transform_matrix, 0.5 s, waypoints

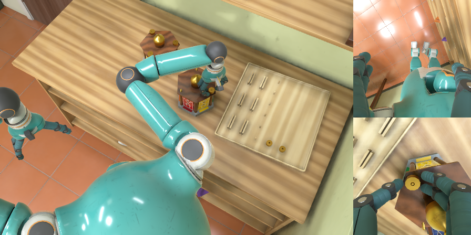R 331 -464 144, 0 0 -100, 16 99 0, 28, tips 0 -23 145, 12 22 147, -12 22 146. L 300 146 376, 0 0 -100, 0 -100 0, 126, tips 0 75 145, 12 -74 147, -12 -74 147. Base. Camera -225 -51 1257, 41 -19 -89, -47 -88 -3
right matrix: -0.987 0.164 -0.001 0.331 0.164 0.987 -0.002 -0.464 0.000 -0.002 -1.000 0.144; gripper: 0.028; thumb: 0.000 -0.023 0.145; index: 0.012 0.022 0.147; middle: -0.012 0.022 0.146
left matrix: 1.000 0.000 0.002 0.300 0.000 -1.000 0.001 0.146 0.002 -0.001 -1.000 0.376; gripper: 0.126; thumb: 0.000 0.075 0.145; index: 0.012 -0.074 0.147; middle: -0.012 -0.074 0.147
base: 0.000 0.000 0.000

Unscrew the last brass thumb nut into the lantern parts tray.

right gripper: 0.001; thumb: 0.000 -0.006 0.139; index: 0.012 0.007 0.143; middle: -0.012 0.008 0.143
left matrix: 1.000 0.000 0.002 0.301 0.000 -1.000 0.001 0.146 0.002 -0.001 -1.000 0.376
